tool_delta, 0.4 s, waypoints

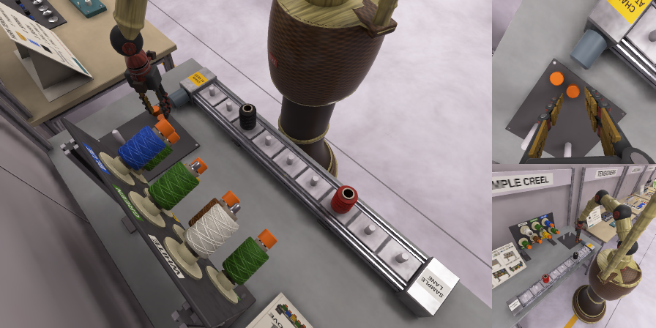R -326 752 665, 1 100 0, 99 -1 -15, 48. Base. Camera 820, -2 86 50, 100 2 0

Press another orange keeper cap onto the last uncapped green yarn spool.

R502497544501500500500 B500500500
